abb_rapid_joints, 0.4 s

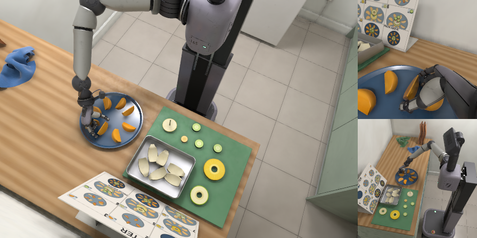R joints 101 57 39 85 -18 -16 -16, 539 -227 33, -10 59 -80, 99 -5 -16, 49, tips 13 -3 104, 12 82 105, 5 37 62, -9 33 56. Torso joints 828. Base. Camera 800 160 1016, -42 -11 -90, -44 89 10
MoveAbsJ [101.0,57.5,38.7,84.9,-17.9,-15.8,-15.7], vmax, fine, tool0;
g_MoveTo 49.1;
Set_thumb [12.8,-2.7,104.2];
Set_index [12.5,81.5,105.2];
Set_middle [5.0,36.6,62.4];
Set_ring [-8.8,33.4,55.7];
Set_torso [827.6];
Set_base [0.0,0.0,0.0];

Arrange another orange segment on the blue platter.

MoveAbsJ [100.2,57.4,39.3,84.6,-17.7,-15.7,-16.1], vmax, fine, tool0;
g_MoveTo 41.4;
Set_thumb [12.8,3.3,104.2];
Set_index [12.5,76.5,105.2];
Set_middle [5.0,36.6,62.5];
Set_ring [-8.8,33.4,55.8];
Set_base [0.1,0.0,0.0];
